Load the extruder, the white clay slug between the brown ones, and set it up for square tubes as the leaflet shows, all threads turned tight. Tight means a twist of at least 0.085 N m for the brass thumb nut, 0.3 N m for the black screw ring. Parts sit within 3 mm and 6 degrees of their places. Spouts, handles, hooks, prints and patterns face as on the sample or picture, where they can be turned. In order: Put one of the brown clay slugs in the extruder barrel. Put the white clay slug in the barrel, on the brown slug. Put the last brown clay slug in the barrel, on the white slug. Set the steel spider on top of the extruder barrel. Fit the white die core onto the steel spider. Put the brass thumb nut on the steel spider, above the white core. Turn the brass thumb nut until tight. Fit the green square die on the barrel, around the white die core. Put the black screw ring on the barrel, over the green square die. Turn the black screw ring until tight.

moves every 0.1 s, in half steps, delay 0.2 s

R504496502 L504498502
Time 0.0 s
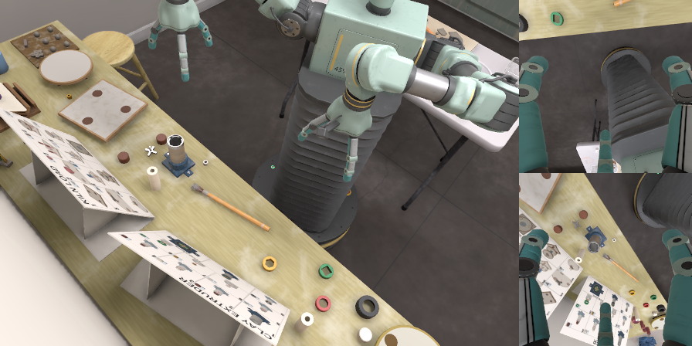C556 R468657442500600500594500467142t500418647i571541647m429541647e471609512 L562668383500600500405500533142t500582647i571459647m429459647e631623381

hold
R502496504500502500500
R499498508498504500500
R497496512498508500500
R493496517496510500500
R491496519496512500500
R490498523496516500500
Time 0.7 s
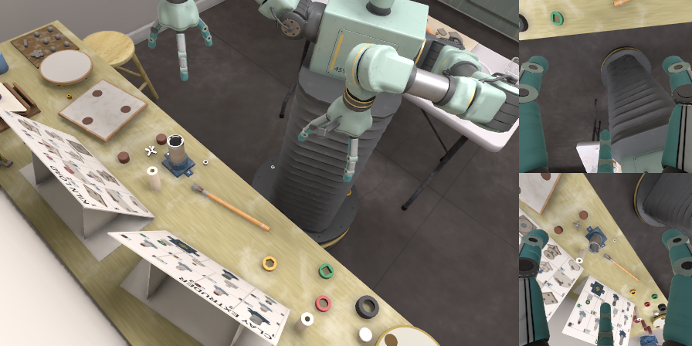C556 R467657443500600499593499464142t500418647i571541647m429541647e471610514 L562668383500600500405500533142t500582647i571459647m429459647e631623381

R488498527496520500500
R486498529494522498500
R484500531494524498500
R484502533492526499500
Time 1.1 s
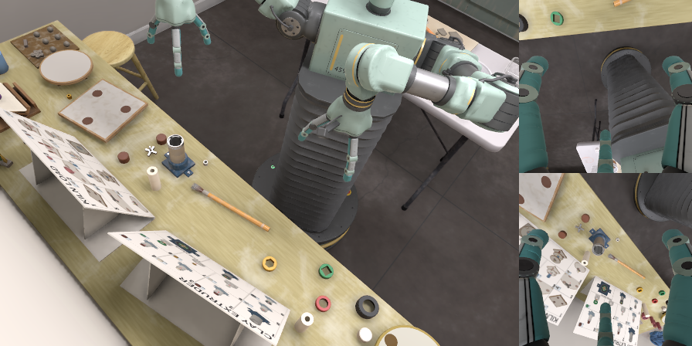C556 R465657447500600497589498455142t500418647i571541647m429541647e470613519 L562668383500600500405500533142t500582647i571459647m429459647e631623381

R484504535492528497500
R486508535492530497500
R486510533492532495500
R486514531492534495500
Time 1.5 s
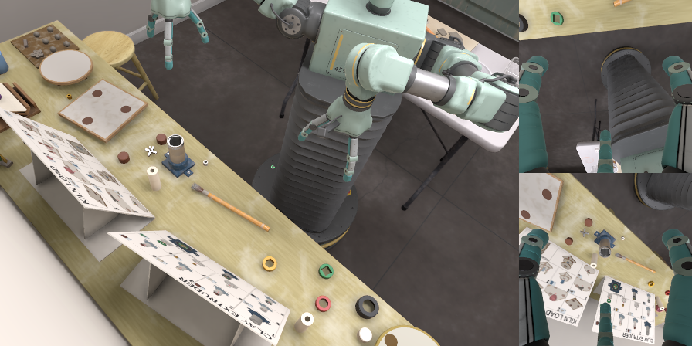C556 R462658452501600492582495444142t500418647i571541647m429541647e469617524 L562668383500600500405500533142t500582647i571459647m429459647e631623381

R488516529491534493500
R492518525491534491500
R495520520491534491500
R497522512491534491500
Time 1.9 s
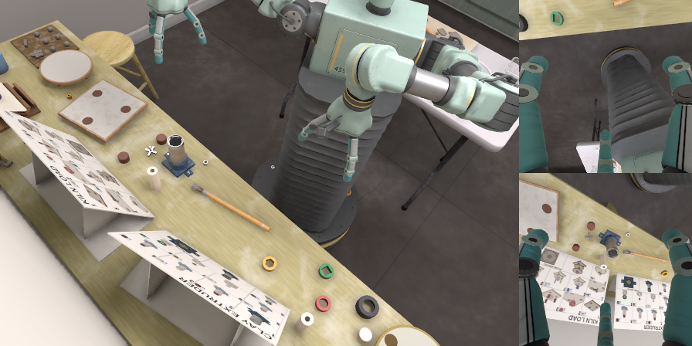C556 R459661457503599485567487427142t500418647i571541647m429541647e467628532 L562668383500600500405500533142t500582647i571459647m429459647e631623381

R498524506491532491500e482562507
R502524500491532489500e480568499
R507522491489530489500e477572490
R511520483491530489500e479564483
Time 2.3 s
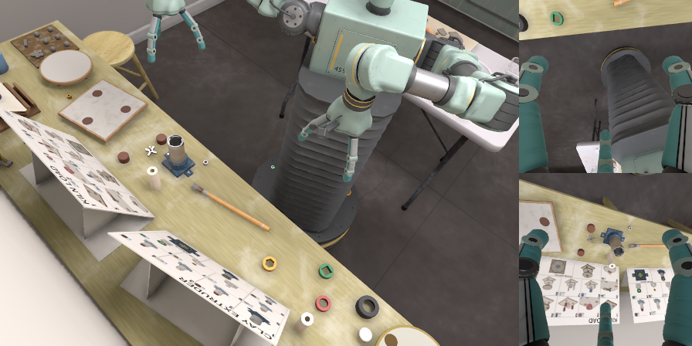C556 R458665459505598479550479416142t500418647i571541647m429541647e464639535 L562668383500600500405500533142t500582647i571459647m429459647e631623381

R514516477491528489500e478560473
R518514471491526489500e478556465
R521508462491524491500e475556458
R525504456493518492500e478544447
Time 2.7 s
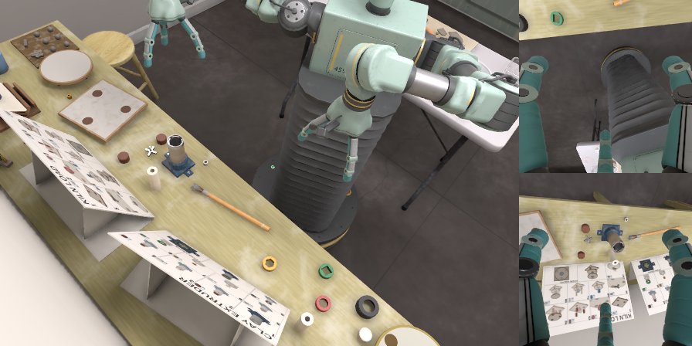C556 R459669456508596472533471410142t500418647i571541647m429541647e460649531 L562668383500600500405500533142t500582647i571459647m429459647e631623381

R531500452494512494500
R535500451496502494500e484528439
R541498449496492496500e484520437 Le496500500
R545498451498480498500e485510435
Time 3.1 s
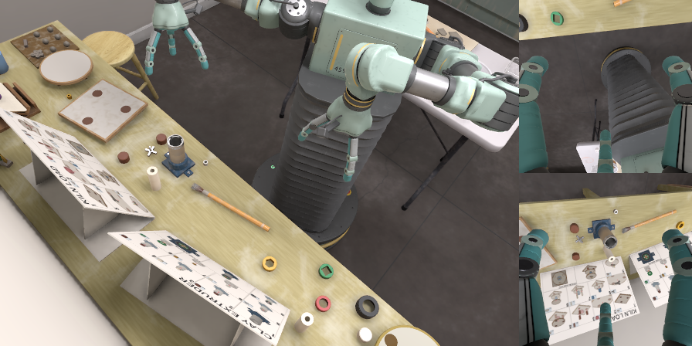C556 R463670447509594467522466409142t500418647i571541647m429541647e457656522 L562668383500600500405500532142t500582647i571459647m429459647e631623381

R549496450500470500500e487498433 Le496500500
R553496452502462502500e491490432
R551496456504456504500e494482438
R552494462504454506500e496476444
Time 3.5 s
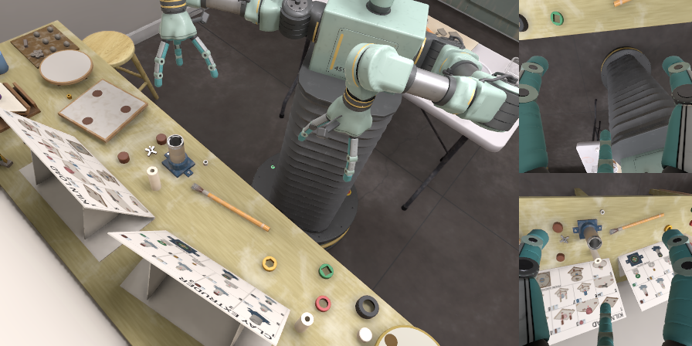C556 R470670440513594467530465411142t500418647i571541647m429541647e455657514 L562668383500600500405500532142t500582647i571459647m429459647e631622381

R548492469505452508500e498468448
R546490473505454510500e501462454
R541486477505456510500e505454454
R537484481507460512500e507448459
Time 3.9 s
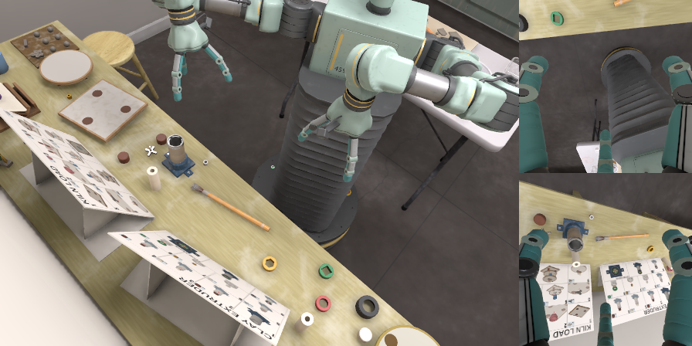C556 R479670432519595475557469424142t500418647i571541647m429541647e454651502 L562668383500600500405500533142t500582647i571459647m429459647e631622381

R533482486507462512500e510446465
R529482490507466514500e510448469 L502496502
R524482494507468512500e512446475
R518480499507472512500e515446481
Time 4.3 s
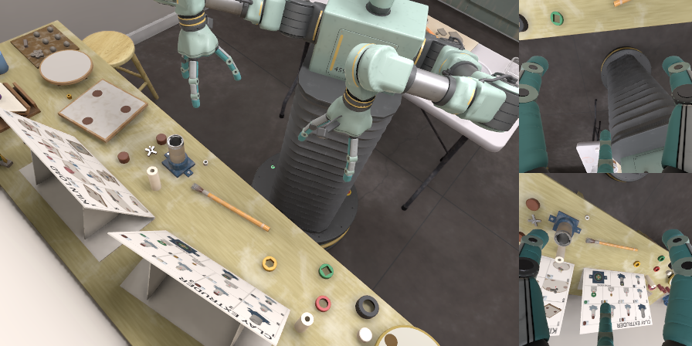C556 R485667429517597484575476439142t500418647i571541647m429541647e455642496 L562668383500600500405500533142t500582647i571459647m429459647e631623381

R514480501507476512500e515446489
R510480503507478512500e517446491
R508480505507480512500e518448493
R507480508507482512500e518450497
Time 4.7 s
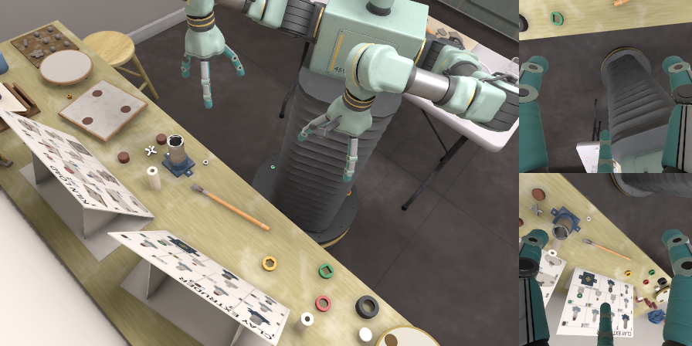C556 R487665428513599491586484452142t500418647i571541647m429541647e458633494 L562668383500600500405500533142t500582647i571459647m429459647e631622381

R505480510507486512500e518454499
R501480510505488510500e518458501
R499480512505490508500e516462505
R499482512505492508500e516466505
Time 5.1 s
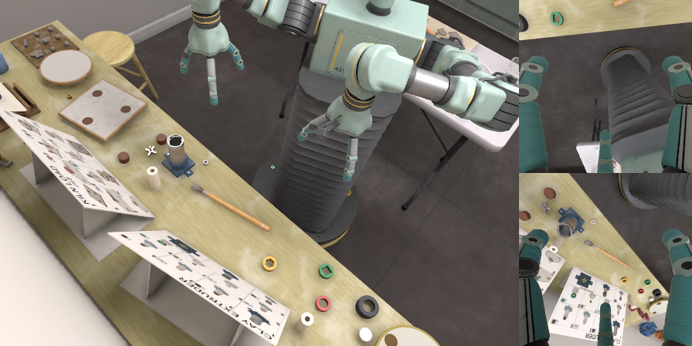C556 R488662429507600496591492460142t500418647i571541647m429541647e461625494 L562668383500600500405500533142t500582647i571459647m429459647e631622381

R499484512505494508500e514468503
R499486510502494506500e512474503
R499486508502496506500e510478503
R499488508502496504500e510482503
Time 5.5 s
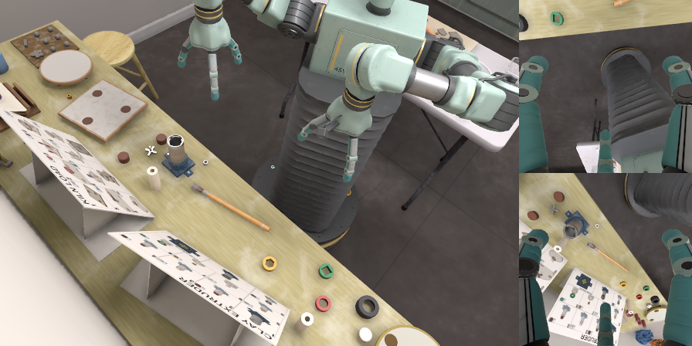C556 R487659431502600499594497465142t500418647i571541647m429541647e464619496 L562668383500600500405500533142t500582647i571459647m429459647e631622381

R501490508e508486501
R500492506502498502500
hold
hold
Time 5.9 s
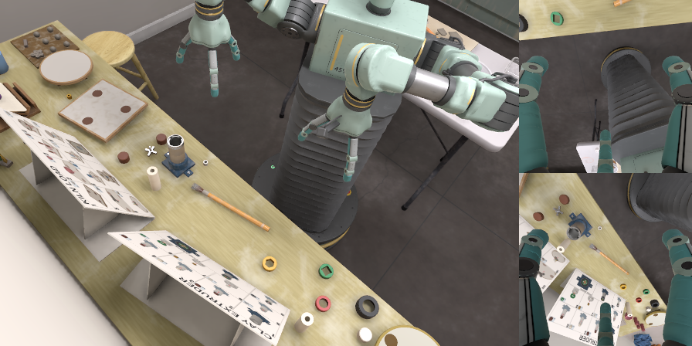C556 R486658432501600500594499467142t500418647i571541647m429541647e465617497 L562668383500600500405500533142t500582647i571459647m429459647e631623381

R504498502
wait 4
R506494504
hold
hold
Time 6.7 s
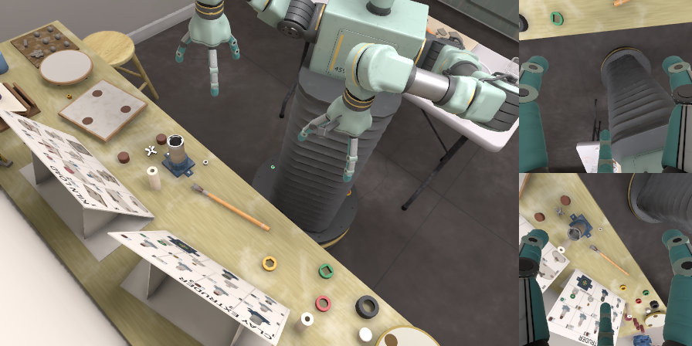C556 R486658433500600500594500467142t500418647i571541647m429541647e465616497 L562668383500600500405500533142t500582647i571459647m429459647e631622381

hold
R500504504498500500500t500502500i499499500m501499500 Lt500498500i498501500m502501500
R494510504498498500500t500510500i492495500m508495500e490520499 Lt500490500i491505500m509505500
R488522507t500512500i490494500m510494500e484532499 Lt500488500i490506500m510506500
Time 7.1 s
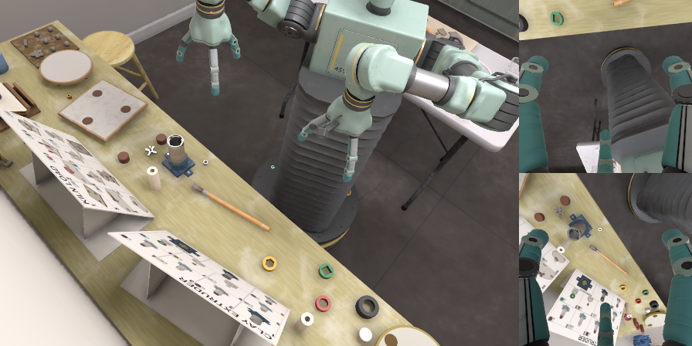C556 R486657433500600500594500467142t500419647i571541647m429541647e465616497 L562668383500600500405500533142t500582647i571459647m429459647e631622381

R484528507t500511500i491495500m509495500e480542497 Lt500489500i490506500m510506500
R480536507500498500500t500507499i491495499m509495499e478546500 Lt500493500i491505500m509505500
R476544508500496500500t500506500i491495500m509495500 Lt500494500i490506500m510506500
R473550510t500505500i491495500m509495500 Lt500495500i490506500m510506500
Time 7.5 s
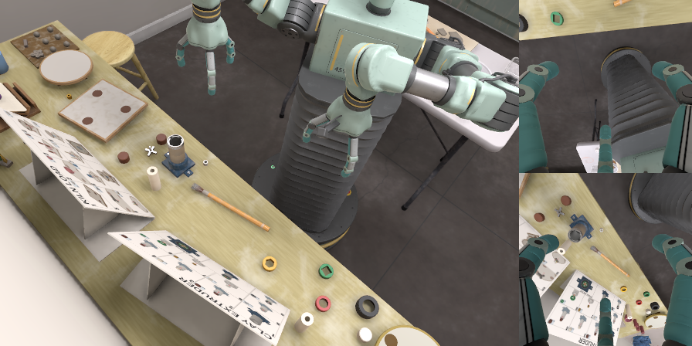C556 R484661434500600500595500468122t500431647i560535647m440535647e463621498 L562668383500600500405500533122t500569647i560466647m440466647e631622381

R469554510500496500500t500506500i490494500m510494500 Lt500494500i490505500m510505500
R469556512t500507500i490494500m510494500 Lt500493500i490506500m510506500
R467556510500496500500t500508500i490494500m510494500 Lt500492500i490506500m510506500
R467556510t500508500i490494500m510494500 Lt500492500i490506500m510506500
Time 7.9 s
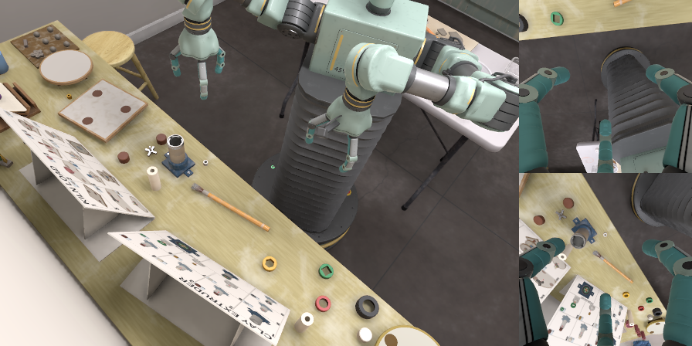C556 R478672435500600500596500470097t500440647i547527647m453527647e459630501 L562668383500600500405500533096t500561647i546473647m454473647e631622381

R467556510498496502500t500508500i490494500m510494500 Lt500492500i490506500m510506500
R469558510t500508500i489494500m511494500 Lt500491500i490506500m510506500
R469558512500496502500t500508500i489494500m511494500 Lt500492500i489506500m511506500
R469556512t500511500i494497500m506497500 Lt500489500i495503500m505503500
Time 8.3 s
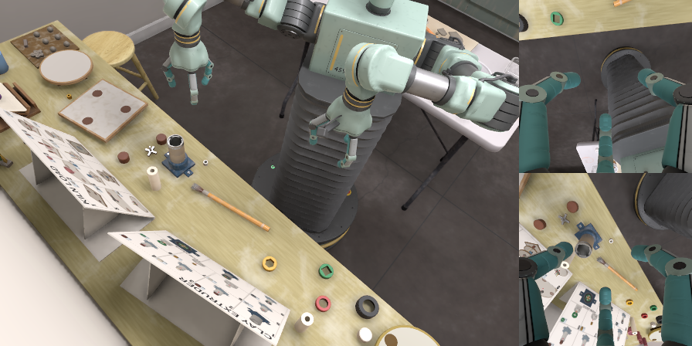C556 R472682437500600499596500472072t500450647i536520647m464520647e457638504 L562668383500600500405500533071t500550647i535480647m465480647e631622381

R469556510500496500500t500512500i495497500m505497500 Lt500488500i495503500m505503500
R467556510t500512500i497498500m503498500 Lt500488500
R467556510t500503500i495497499m505497499 Lt500497499i494503498m506503498
R467556512500498500500t500512496i482490493m518490493 Lt500488496i482510493m518510493
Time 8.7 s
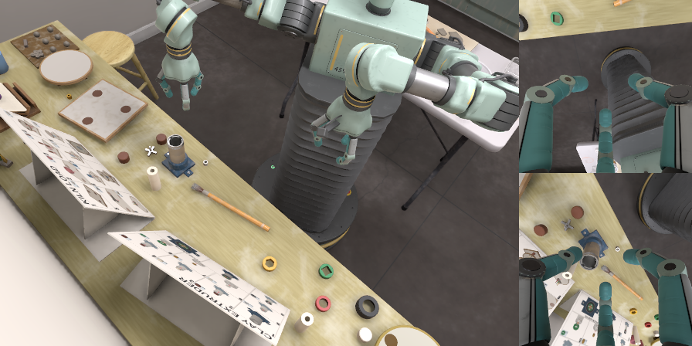C556 R466692438500600500597500474054t500461647i529517647m471517647e456643507 L562668383500600500405500533053t500538647i528484647m472484647e631622381

R469556510500496500500t500503499i498499499m502499499 Lt500496499i496502499m504502499
R469556512t500512497i489494496m511494496e497534510 Lt500487497i489507496m511507496
R469556510500496502500t500499502i509505503m491505503e497534510 Lt500501502i509495503m491495503
R467556510e499528508
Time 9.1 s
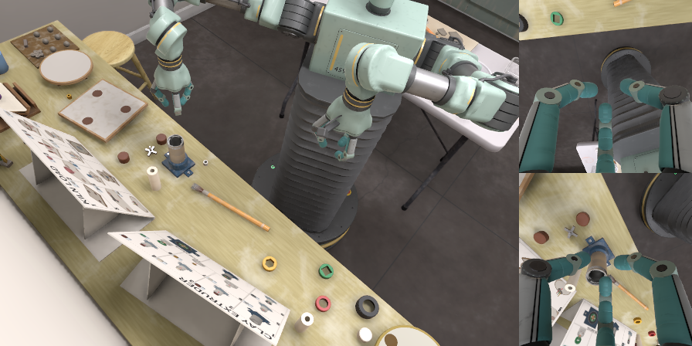C556 R459703440501600500597499476033t500471645i519511644m481511644e455650510 L562668383500600500405500533030t500528645i518490644m482490644e631622381

R469556510498496502500 Li510494503m490494503
R469556510i504502501m496502501
R471554510500496500500 Lt500501500
R473550510
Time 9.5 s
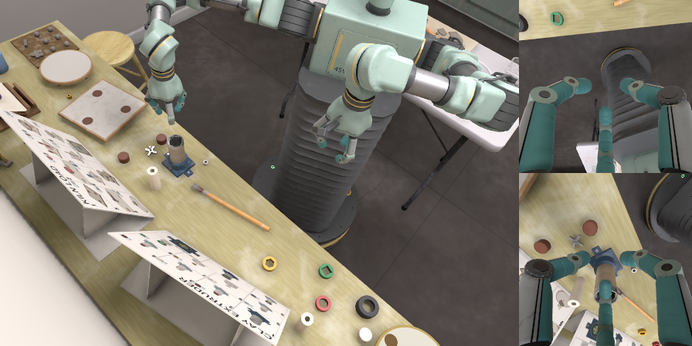C556 R454713441500600500598500478044t500470647i526515646m474515646e455654512 L562668383500600500405500533043t500530647i525485646m475485646e631623381

R477546510500496500500
R481540509
R482536507
R486528505500498500500
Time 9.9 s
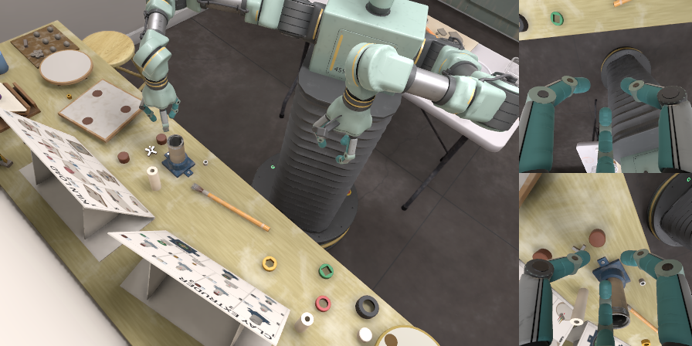C556 R448723443500600500598500480045t500470647i526515646m474515646e455657513 L562668383500600500405500533045t500530646i526485646m474485646e631623381

R488522505500496500500
R494516504
R496512504
R498506502
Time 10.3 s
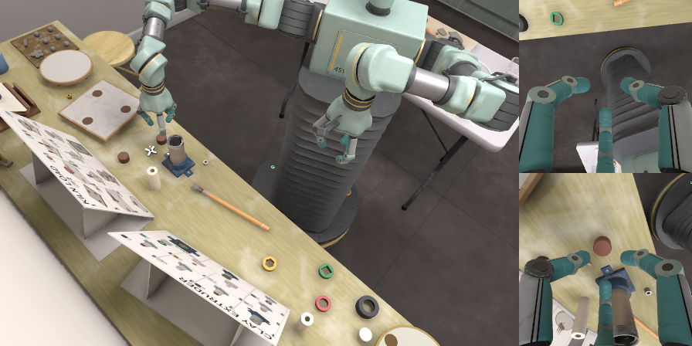C556 R446728444501600500598499482045t500470647i526515646m474515646e455658513 L562668383500600500405500533045t500530646i526485646m474485646e631623381

hold
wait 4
L506496504
hold
hold
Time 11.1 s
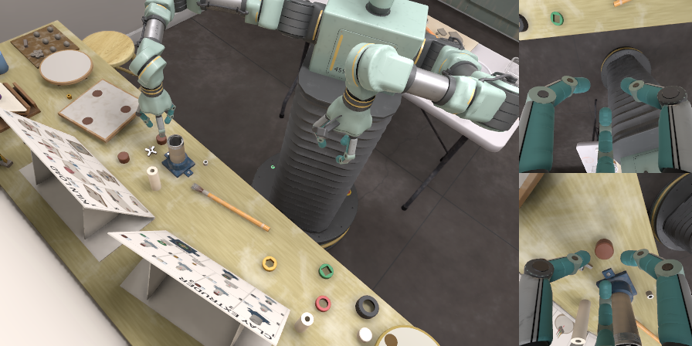C556 R445729444501600500598499482045t500470647i526515646m474515646e455658513 L562668383500600500405500533045t500530646i526485646m474485646e631623381

hold
hold
R502512500
R502528498
R502546498500500502500
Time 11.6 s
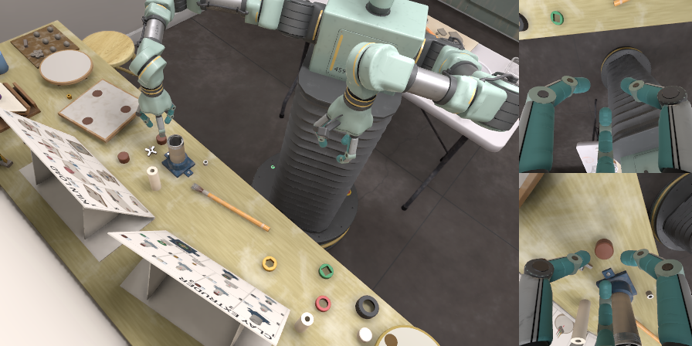C556 R445729444501600500598499482045t500470647i526515646m474515646e455658513 L562667383500600500405500532045t500530646i526485646m474485646e632622381

R502552500
R502550500
R502544502
R502536502e499512486 Le496500500
